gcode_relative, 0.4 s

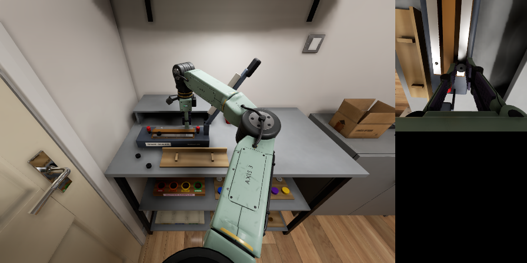R 830 59 93, 0 0 -100, 100 8 0, 20. Base. Head 0 38. Camera 242 1 509, 78 1 -62, 1 -100 0

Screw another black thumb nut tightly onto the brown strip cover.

G91 G1 X0.1 Y1.1 Z-0.2 A0.0 B0.0 C-50.6 S12.1
